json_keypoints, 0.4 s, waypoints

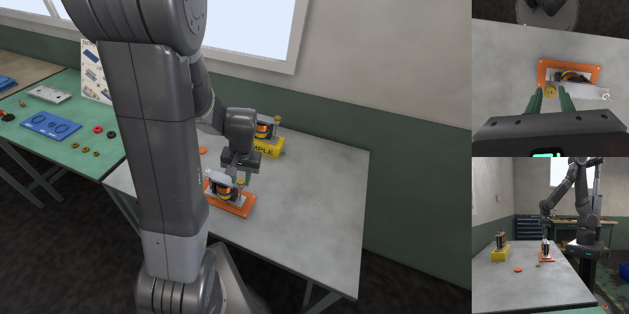R 285 -249 936, 0 0 -100, 64 77 0, 32. Base. Head -27 47. Camera -98 -37 1508, 61 -31 -73, -45 -89 0
{"arm": {"points": [285.0, -248.3, 1055.8, 268.4, -268.5, 935.9, 301.7, -228.8, 935.8]}, "base": [0.0, 0.0, 0.000], "head": [-0.470, 0.815]}

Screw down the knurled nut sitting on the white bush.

{"arm": {"points": [284.6, -247.5, 1055.7, 288.0, -274.1, 935.9, 281.2, -222.7, 935.5]}, "base": [0.2, 0.0, 0.000], "head": [-0.467, 0.814]}
